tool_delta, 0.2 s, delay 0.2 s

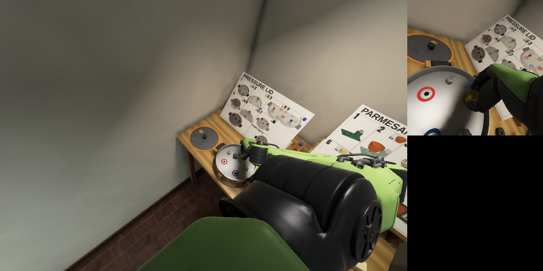R 202 694 385, 1 100 2, 13 -3 99, 31, tips 15 23 125, 24 70 126, 6 70 126, -10 40 63. Base. Head -37 54. Camera 771, 0 81 58, 100 0 0

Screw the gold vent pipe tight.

R501500501504502410499t501500500i501501500m500500500r500500503 B500500500
